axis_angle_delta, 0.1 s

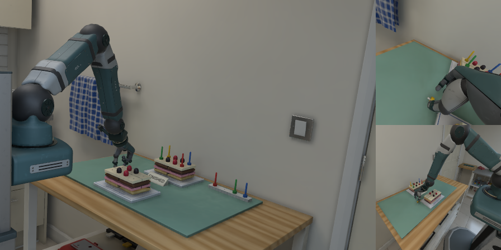R 585 230 60, -5 31 -95, 100 -6 -7, 17, tips 15 24 124, 15 69 125, 6 43 74. Base. Camera -469 -996 572, 76 63 -19, 65 -75 10

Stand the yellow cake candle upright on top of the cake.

position: 0.1 -0.2 -1.1; rotation: 0.15 -0.96 0.25 4.0; gripper: 1.7; thumb: 0.0 0.0 0.0; index: 0.0 -0.1 0.0; middle: 0.0 0.1 0.0
base: 0.0 0.0 0.0
